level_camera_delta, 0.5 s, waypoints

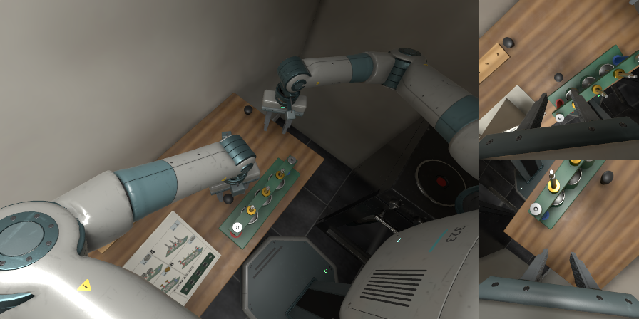R 172 733 462, 1 100 -1, -99 1 15, 55. L 17 707 210, 0 100 -1, 94 0 34, 60. Base. Camera 876, 5 91 41, 100 -6 0

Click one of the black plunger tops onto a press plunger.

R437540626502499501504 L494597524501482500500
